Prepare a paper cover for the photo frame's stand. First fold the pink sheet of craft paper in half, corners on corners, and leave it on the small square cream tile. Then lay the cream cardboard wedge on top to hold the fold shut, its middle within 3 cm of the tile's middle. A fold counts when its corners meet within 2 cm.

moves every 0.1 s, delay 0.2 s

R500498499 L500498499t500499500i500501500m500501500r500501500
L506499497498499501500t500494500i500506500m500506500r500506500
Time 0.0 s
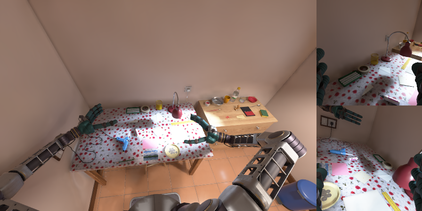C546 R571738407407507536533472590202t500381732i537616735m500616735r463616735e647635319 L388711424566507574575496434202t500620732i537383734m500383734r463383734e335656259

L516501495494497502500t500488500i500512500m500512500r500512500
L527502491490495504500t500489500i500512500m500512500r500512500
L536503489487493506500t500490500i500511500m500511500r500511500
L540503487486492507500t500493500i500511500m500511500r500511500
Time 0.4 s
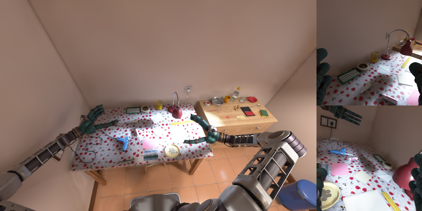C546 R571737407407507536533472590202t500381732i537616735m500616735r463616735e647635319 L394713422563515576577492437186t500609732i537395735m500395735r463395735e334651256

L542504487485492507500t500494500i500511500m500511500r500511500
L541505487484493506500t500494500i500511500m500511500r500511500
L542505488484494506500t500493500i500511500m500511500r500511500
L542505488484494507500t500492499i500511500m500511500r500511500
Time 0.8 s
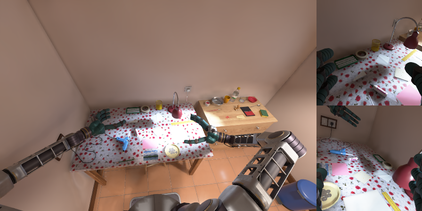C546 R571738408407507536533472590202t500381732i537616735m500616735r463616735e647635319 L410716418551536578586487450165t500601733i537408735m500408735r463408735e333636256

L543505489484494507500t500491499i500511500m500511500r500511500
L542505489484493507500t500491499i500512500m500512500r500512500
L542505489484493507500t500491500i500505500m500505500r500505500
L542505489484494506500t500490500i500505500m500505500r500505500
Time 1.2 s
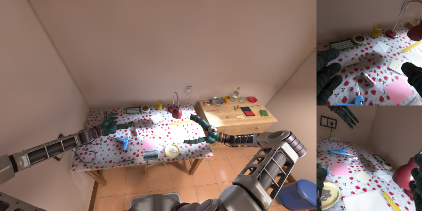C546 R571738408407507536533472590202t500381732i537616735m500616735r463616735e647635319 L427720414538557573592485464142t500591732i537421735m500421735r463421735e338619269

L542505490483494507500t500489500i500503500m500503500r500503500e541449560
L541505490483494507500t500489500e544457559
L541506489483493507500t500497500i500503500m500503500r500503500e549461559
L541505490484493507500i500501500m500501500r500501500e552468557
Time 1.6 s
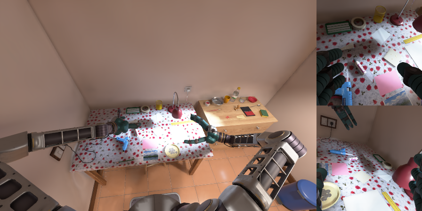C546 R571738407407507536533472590202t500381732i537616735m500616735r463616735e647635319 L444724409525574562596486478126t500580732i537426735m500426735r463426735e351602290

L542506490484493507500t500497500e553476555
R499498499 L543506490483493506500t500490500i500505500m500505500r500505500e554485553
L543505491483493506500t500497500i500500499m500500499r500500499e553494551
L541505491484494506500t500495500i500502500m500502500r500502500e550502547
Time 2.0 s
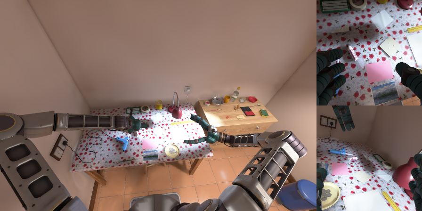C546 R571738407407507536533472590202t500381732i537616735m500616735r463616735e646635318 L460727405512588546599490492121t500577732i537428735m500428735r463428735e370593312

L538505492485494506500t500502500i500498500m500498500r500498500e547508543
L533505493487494505500e542512537
L528504494490495504500e535513529
L519502496494497502500i500499500m500499500r500499500
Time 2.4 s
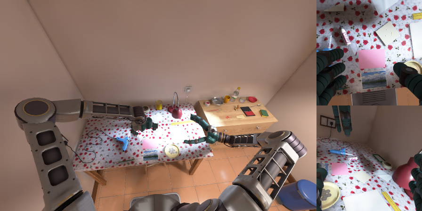C546 R571738407407507536533472590202t500381732i537616735m500616735r463616735e646635318 L475731401501596526600498504118t500574732i537428734m500428734r463428734e388594329

L508500497497499501500
hold
hold
hold
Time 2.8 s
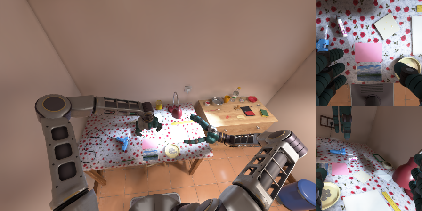C546 R571737407407507536533472590202t500381732i537616735m500616735r463616735e646635318 L480731399497598520600501507119t500575732i537428734m500428734r463428734e395596333

L500499500
hold
R499498499 L499498499
hold
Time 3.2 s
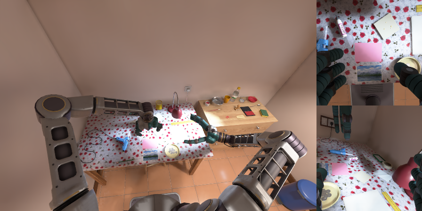C546 R571737407407507536533472590202t500381732i537616735m500616735r463616735e646635318 L480731400498598520600501507119t500575732i537428734m500428734r463428734e394596333

hold
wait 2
L499499499
L499501499
R499497499e499503501 L499505499e501509502
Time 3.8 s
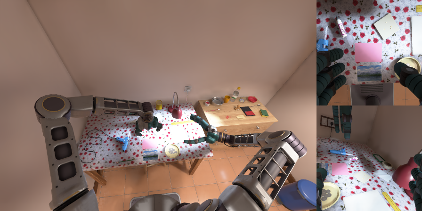C546 R571737407407507536533472590202t500381732i537616735m500616735r463616735e646635318 L480731400498598520600501507119t500575732i537428734m500428734r463428734e394596333

R499497499e500504500 L499508499e501513501
Re500504499 L499510498e500516501
Re500504499 L499511499e500516501
Re499505500 L499513499e501518502
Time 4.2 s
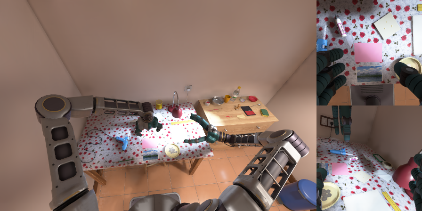C546 R571734407407507536533472590202t500381732i537616735m500616735r463616735e646631317 L480731400498598520600501506119t500575732i537428734m500428734r463428734e394596333

Re499506500 L499516499e501520502
R499497499e499506499 L500517499e501521502
Re499507499 L500519498e501523502
Re499507499 L499520498e501524502
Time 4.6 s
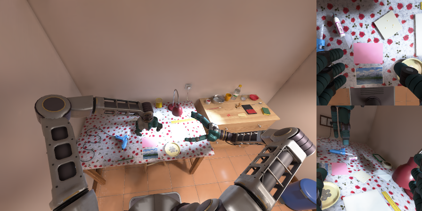C546 R571727407407507536533472590202t500381732i537616735m500616735r463616735e646625316 L480732400498598520600501506119t500575732i537428734m500428734r463428734e394596333

Re498508499 L499521499e501524502
Re498508498 L499521499e501524502
Re498509498 L499521499e501525502
Re498509498 L499520499e501524502
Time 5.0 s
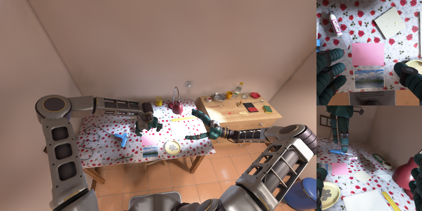C546 R571718407407508536533472590202t500381732i537616735m500616735r463616735e646617315 L480732400498598520600501506119t500575732i537428734m500428734r463428734e394597334

Re498509498 L499520499e501524502
Re498509498 L499519499e501523502
Re497509498 L499518499e501522501
Re497509498 L499517499e501522500
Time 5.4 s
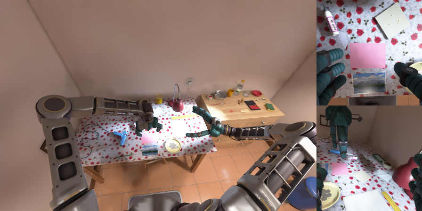C546 R571709407407507536533472590202t500381732i537616735m500616735r463616735e645609313 L480733400498598520600501506119t500575732i537428734m500428734r463428734e394597334

Re497509498 L500515499e501521500
Re498509499 L500512499e500518501
R499498499e499508500 L499509499e501514502
Re499508501 L499508499e501512502
